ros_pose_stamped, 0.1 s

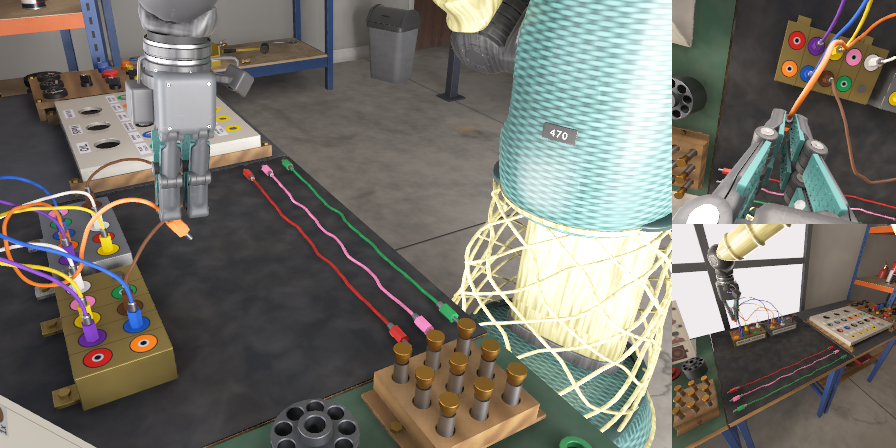R 859 -154 223, 10 -4 -99, -37 -93 0, 8. Base. Camera 1173 352 531, -64 -57 -51, -67 75 0
pose: {position: {x: 0.8586, y: -0.1544, z: 0.2225}, orientation: {x: 0.981, y: -0.188, z: 0.053, w: 0.009}}
gripper: {position: 0.0080}
base: {forward: 0.0000, left: 0.0000, turn_left: 0.000}

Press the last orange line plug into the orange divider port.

pose: {position: {x: 0.8781, y: -0.1592, z: 0.2224}, orientation: {x: 0.974, y: -0.182, z: 0.137, w: 0.024}}
gripper: {position: 0.0003}
base: {forward: -0.0001, left: 0.0000, turn_left: 0.001}
